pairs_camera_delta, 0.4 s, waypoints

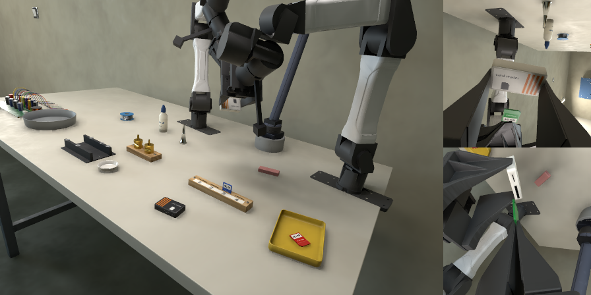R 10 -206 714, 39 91 -12, -34 27 90, 1. L 25 -112 685, -36 11 93, -93 -5 -35, 54. Camera 335, 10 -92 -37

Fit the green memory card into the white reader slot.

R: position x=+7 y=+18 z=+3 rotation rx=+0.5 ry=-0.2 rz=-0.1 grip=-1 | L: position x=+0 y=+0 z=+0 grip=-10
